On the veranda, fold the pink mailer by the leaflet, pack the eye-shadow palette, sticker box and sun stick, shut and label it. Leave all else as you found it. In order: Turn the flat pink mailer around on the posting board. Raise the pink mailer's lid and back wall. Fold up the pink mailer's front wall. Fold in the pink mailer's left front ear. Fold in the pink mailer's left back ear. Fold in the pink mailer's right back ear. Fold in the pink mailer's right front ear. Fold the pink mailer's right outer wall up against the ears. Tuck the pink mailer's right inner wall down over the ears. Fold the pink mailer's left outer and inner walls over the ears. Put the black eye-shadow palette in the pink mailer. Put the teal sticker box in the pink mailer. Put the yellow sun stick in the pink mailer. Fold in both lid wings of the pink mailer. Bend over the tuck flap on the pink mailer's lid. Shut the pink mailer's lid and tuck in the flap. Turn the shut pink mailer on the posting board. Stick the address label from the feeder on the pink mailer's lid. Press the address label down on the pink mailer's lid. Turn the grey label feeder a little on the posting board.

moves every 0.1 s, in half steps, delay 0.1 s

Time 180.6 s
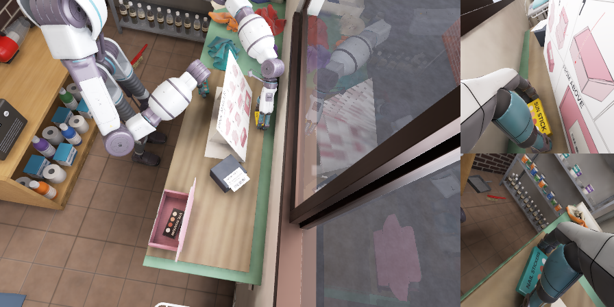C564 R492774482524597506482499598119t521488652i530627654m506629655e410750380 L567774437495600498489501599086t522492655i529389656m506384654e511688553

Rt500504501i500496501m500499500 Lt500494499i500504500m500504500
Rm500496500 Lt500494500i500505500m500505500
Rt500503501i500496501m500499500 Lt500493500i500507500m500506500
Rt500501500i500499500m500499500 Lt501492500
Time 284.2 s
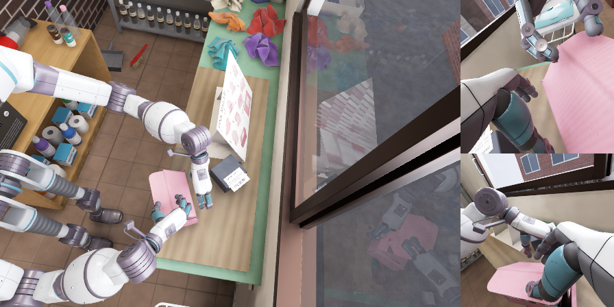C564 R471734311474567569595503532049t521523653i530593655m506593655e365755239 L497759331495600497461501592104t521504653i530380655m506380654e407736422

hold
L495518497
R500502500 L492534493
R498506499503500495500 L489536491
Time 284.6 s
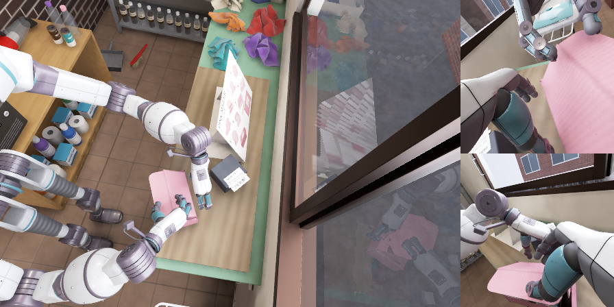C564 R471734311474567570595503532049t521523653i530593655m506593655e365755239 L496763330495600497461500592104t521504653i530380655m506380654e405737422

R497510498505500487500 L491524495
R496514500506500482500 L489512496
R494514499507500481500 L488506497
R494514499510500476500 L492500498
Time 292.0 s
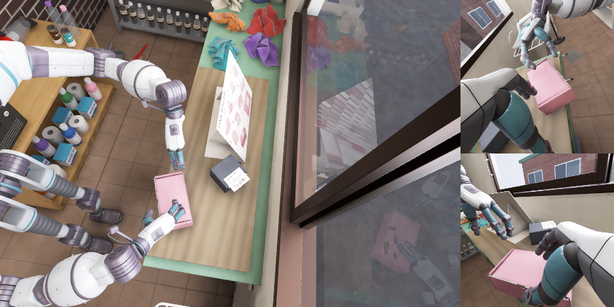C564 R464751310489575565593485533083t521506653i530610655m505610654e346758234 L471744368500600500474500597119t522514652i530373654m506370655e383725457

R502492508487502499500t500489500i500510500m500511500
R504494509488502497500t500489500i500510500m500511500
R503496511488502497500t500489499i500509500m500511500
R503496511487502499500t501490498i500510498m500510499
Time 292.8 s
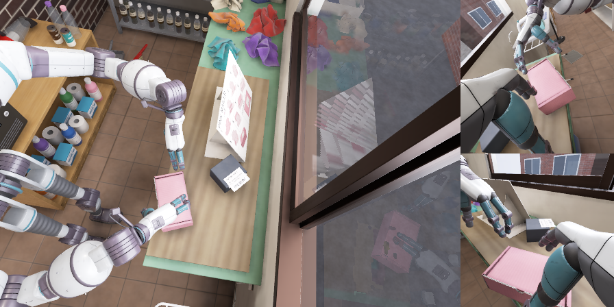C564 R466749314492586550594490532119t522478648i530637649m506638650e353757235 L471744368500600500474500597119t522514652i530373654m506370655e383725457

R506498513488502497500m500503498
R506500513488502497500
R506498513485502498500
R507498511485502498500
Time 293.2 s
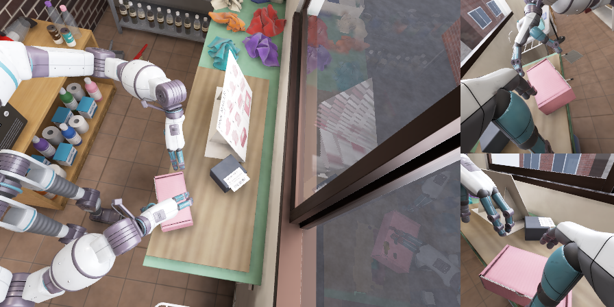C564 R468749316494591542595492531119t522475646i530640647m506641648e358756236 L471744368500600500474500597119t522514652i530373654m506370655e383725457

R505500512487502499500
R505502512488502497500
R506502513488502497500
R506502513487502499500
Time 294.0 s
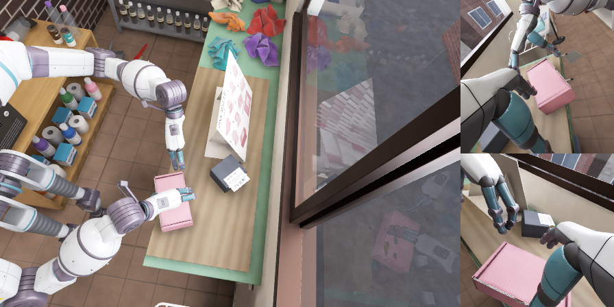C564 R470750320497597524595496530119t522475646i530640647m506641648e366755240 L471744368500600500474500597119t522514652i530373654m506370655e383725457

R504506509487502499500
R504506509487502499500
R506506510487502499500
R503508511487502499500
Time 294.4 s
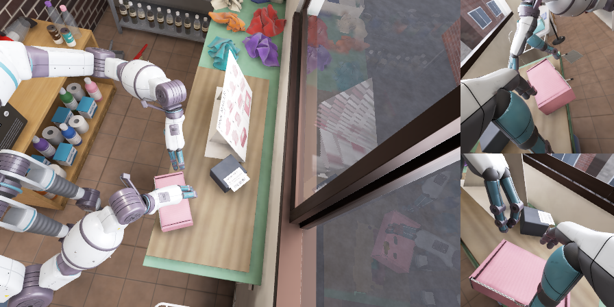C564 R471751322498599515596498529119t522475646i530640647m506641648e369754242 L471744368500600500474500597119t522514652i530373654m506370655e383725457

R502508508487504499500
R501508505486502496500
R501508505486502496500
R501508505487502499500
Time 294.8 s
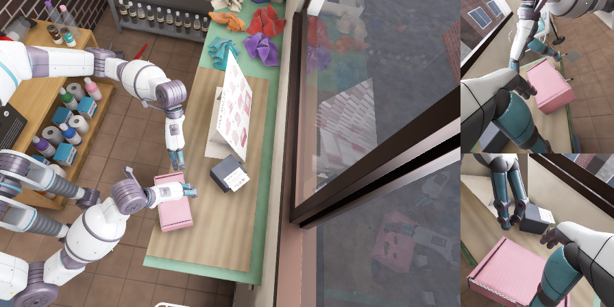C564 R472753323499600505596499527119t522475646i530640647m506641648e372753244 L471744368500600500474500597119t522514652i530373654m506370655e383725457

R501508505488502500500
hold
hold
R501500498498500499500
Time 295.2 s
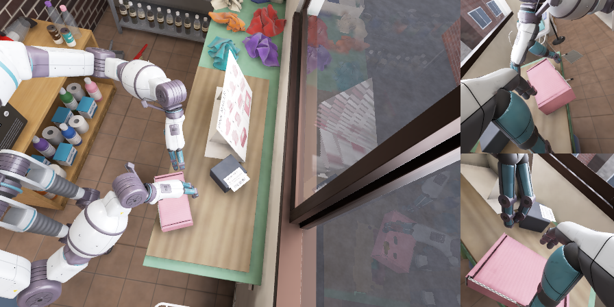C564 R472754323499600500597501526119t522475646i530640647m506641648e374753245 L471744368500600500474500597119t522514652i530373654m506370655e383725457

hold
R500500500
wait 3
R499500502 L500500500500502500500
hold
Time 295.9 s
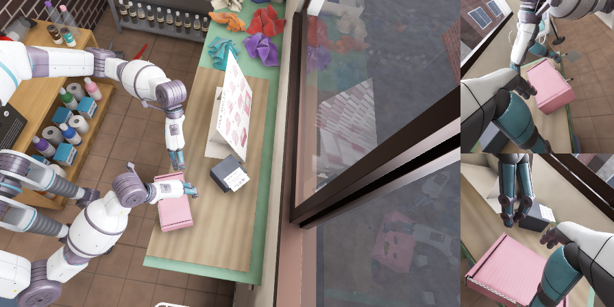C564 R472754323500600499597500526119t522475646i530640647m506641648e374753245 L471744368500600500474500597119t522514652i530373654m506370655e383725457

hold
hold
R499520497
R499538497t500502501i500499501m500498501
R498544496t500503501i500499500m500499500
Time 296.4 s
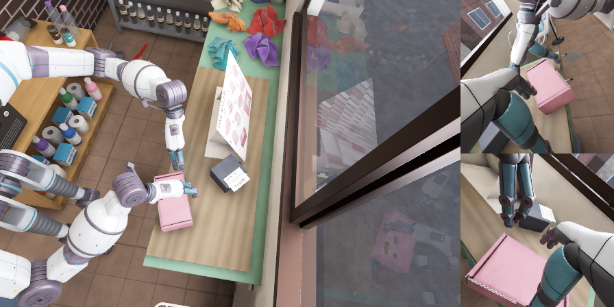C564 R472757323500600499597500526119t522475646i530640647m506641648e372754245 L471744368500600500475500597119t522514652i530373654m506370655e384725457

R498536499500498500500t500506502i500497501m500498500
R500532500t500501500i500501500m501500500
R500528500t500501501i500499501m500499501
R501518498t500503501i500497501m500498501
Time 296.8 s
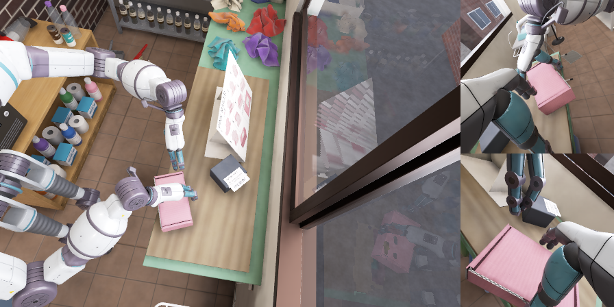C564 R472764323499600499596501527119t522479647i530640648m506639649e369755244 L471744368500600500475500597119t522514652i530373654m506370655e384724457

Rt500507502i500494502m500497501
R500500500t500498499i500501500m500501500
Rt500499500i500501500m500501500
Rt500496499i500503499m500500501
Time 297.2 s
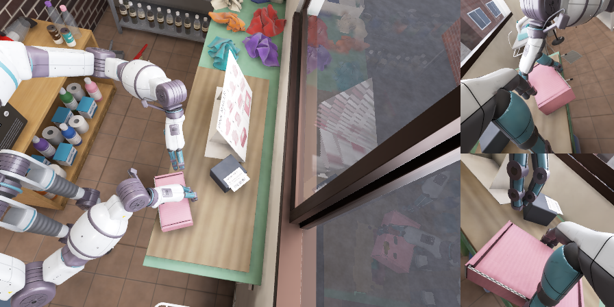C564 R472766323500600499596501527119t522481648i530637649m506638650e369755244 L471744368500600500475500597119t522514652i530373654m506370655e384724457

R500498500t500499500i500500501m500501500
Rt500501500i500498501m500499500
Rt500499500i500499501m500498501
Rt500499500i500498501m500499500
Rt500503501i500496501m500499500
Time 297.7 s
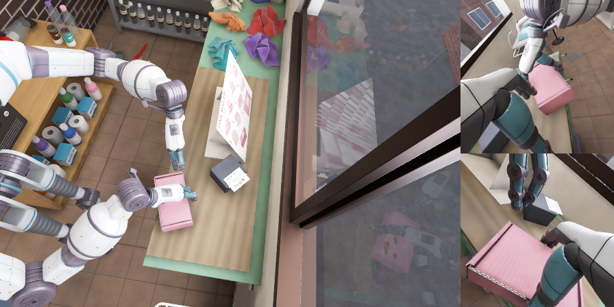C564 R472765323500600499596501527119t522479648i530637650m506637650e369755244 L471744368500600500475500597119t522514652i530373654m506370655e384725457

Rt500501501i500499500m500499501
Rt500501501i500498501m500499501
Rt500499500i500502500m500500501
Rt500502501i500499501m500497501
R500498500t500503501i500499500m500498500
Rt500500501i500498501m500499501
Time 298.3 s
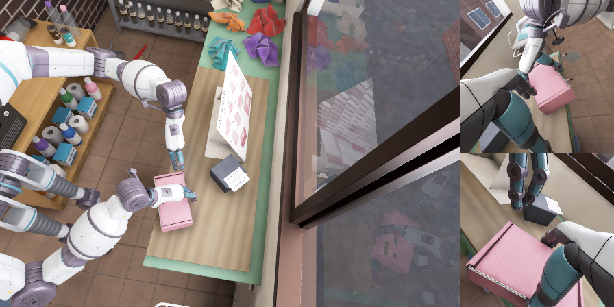C564 R472765323500600499596501527119t522482649i530634651m506634652e369755244 L471744368500600500475500597119t522514652i530373654m506370655e384725457

Rt499500500m500501500
Rt500504501i500497501m500499500
Rt500502500i500499500m500499500
Rt500500501i500499501m500499501
Rt500499500i500502499m500501500
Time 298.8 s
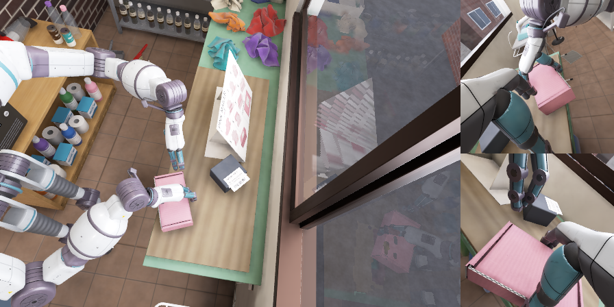C564 R472765323500600499596501527119t521484650i530632652m506634652e369755244 L471744368500600500475500597119t522514652i530373654m506370655e384725457

Rt500504501i500498501m500499500
Rt500508501i500495501m500498500
Rt500509502i500494502m500496501
Rt500507502
hold
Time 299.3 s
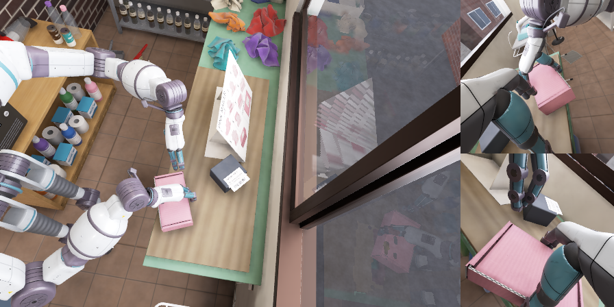C564 R471765323500600499596501527119t522488651i530630653m506631653e369755244 L471744368500600500475500597119t522514652i530373654m506370655e384725457

R500498500
hold
R500498500t500510504i500490504m500494502
Rt500511504
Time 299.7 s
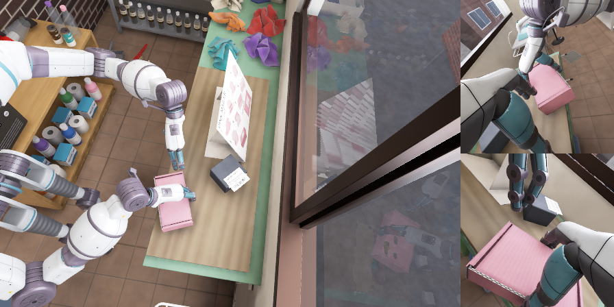C564 R471765323499600499596501527119t521487652i530631653m506629654e369755244 L471744368500600500475500597119t522514652i530373654m506370655e384725457

R500498500
hold
Rt501514504i499491502
hold
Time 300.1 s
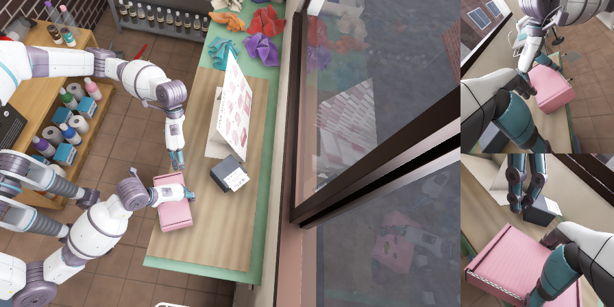C564 R472764323499600499596501527119t521485651i530630653m506625655e369755244 L471744368500600500475500597119t522514652i530373654m506370655e384725457

R502500497501492498500
R506498494501482498500
R510498492500476500500
R512498491500474500500i499494502
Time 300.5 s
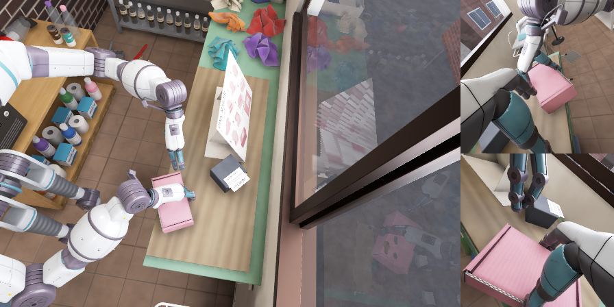C564 R472764322500600499593501536119t521483651i530628654m506624655e371753240 L471744368500600500475500597119t522514652i530373654m506370655e384725457

R511500493503472499500
R511500493503470499500
R512500491502468501500
R512500491500468500500
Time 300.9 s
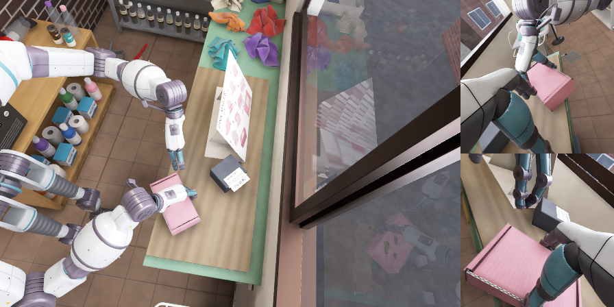C564 R475764320499600499584501555119t522485651i529629654m506624655e375749234 L471744368500600500475500597119t522514652i530373654m506370655e384725457

R513500489501466498500
R514502492503466499500
R515502490502466501500
R514502492502466501500
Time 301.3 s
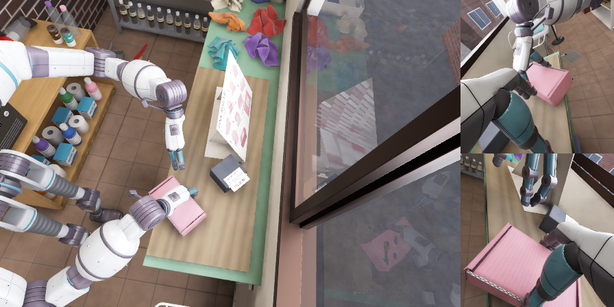C564 R477764319500600499568501573119t522485651i529629654m506624655e380744228 L471744368500600500475500597119t522514652i530373654m506370655e384724457

R513500489503466499500
R513500489503466499500
R513502489500466500500
R512502491500466500500
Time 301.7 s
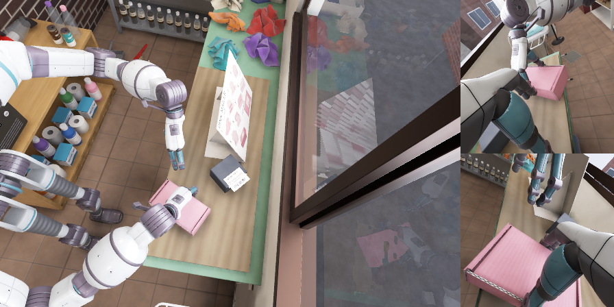C564 R480764317500600499548501587119t522485651i529629654m506624655e386739225 L471744368500600500475500597119t522514652i530373654m506370655e384725457

R513502494502468501500
R513502494502470501500
R511502493502472501500
R510502492502472501500
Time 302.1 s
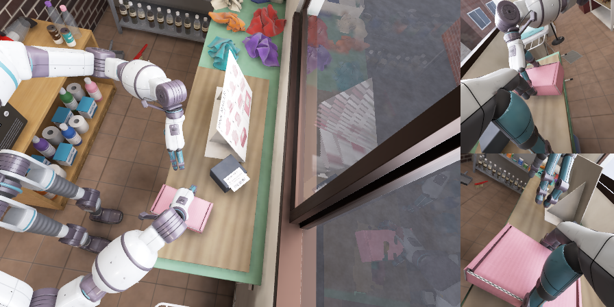C564 R482764315500600499528501596119t522485651i529629654m506624655e391735224 L471744368500600500475500597119t522514652i530373654m506370655e384724457

R511504493503474499500
R510506494503478499500t500511503i500495502
R506506497500486500500t500504501i500498501
R501508498t499500500i501500500m500501500
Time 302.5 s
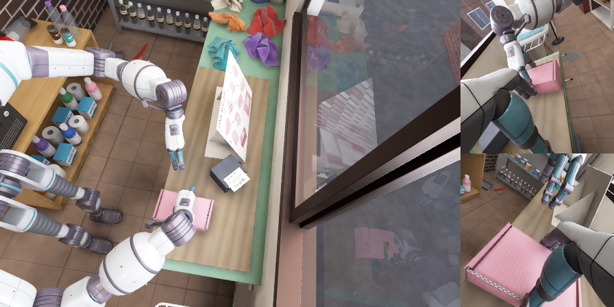C564 R484764314500600499513501599119t523484651i529630653m506624655e395732225 L471744368500600500475500597119t522514652i530373654m506370655e384724457

R500508500t499500500i500501500
R500506500t499500500m500502500
R500506500t499500500i500500499m500502500
Rt499500500i500501499m500502500
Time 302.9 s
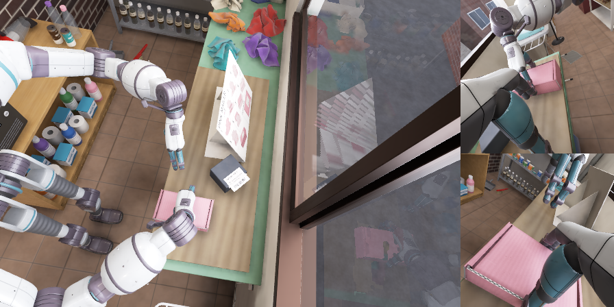C564 R484765314500600499513501599119t523482650i529632653m506626655e395732225 L471744368500600500475500597119t522514652i530373654m506370655e384724457

R499508497t499496498i500508496m500506499
R499506497t499494495i501510493m500511495
R499492497t499493493i501512490m500511494
R500468500t499498497i501507494
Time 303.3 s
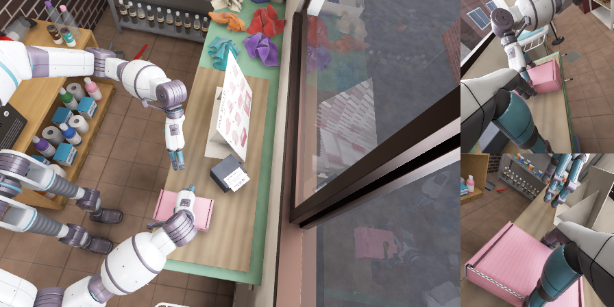C564 R484765314500600499513501599119t522474645i529639647m506636651e395732225 L471744368500600500475500597119t522514652i530373654m506370655e384725457

R500448500i500501500
R500436500t500503500i500497503
R500430500i500496503
R502434501
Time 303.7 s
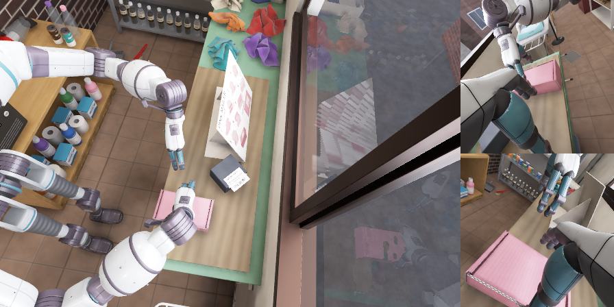C564 R484753314501600499513501599119t521477646i530640647m506639649e398729223 L471744368500600500475500597119t522514652i530373654m506370655e384724457

R500458500
hold
hold
hold
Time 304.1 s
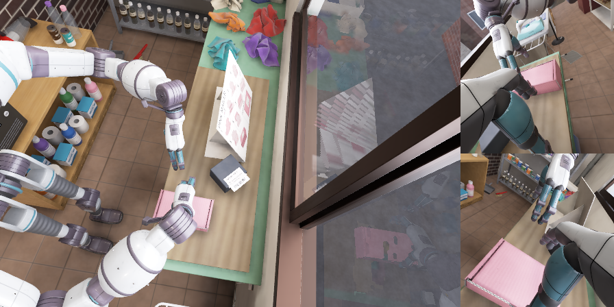C564 R484747314500600499513501599119t521477646i530639648m506639649e400727223 L471744368500600500475500597119t522514652i530373654m506370655e384725457

hold
Rt500501501i499499501m500492501
Rt500504503i496496503m500461498
Rt500507505i493492504m501432476
Rt501509505i494491503m502431452
